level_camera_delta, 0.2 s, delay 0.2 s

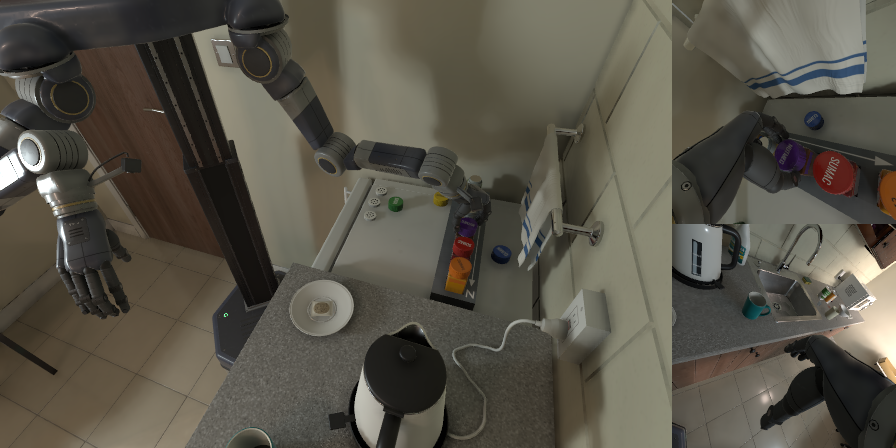R -414 489 371, 0 100 0, 32 0 -95, 96, tips 15 -12 123, 21 106 124, 4 106 125, -13 107 122, -28 104 102. L 295 667 643, 0 100 -1, -92 0 -40, 53, tips 15 -13 125, 24 -80 126, 6 -81 125, -10 -41 65, -22 -40 58. Base. Camera 791, -5 71 71, 100 7 0

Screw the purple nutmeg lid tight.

R500500500 L501500499501401500490t500495500i500505500m500505500r500501501l500501501 B500500500
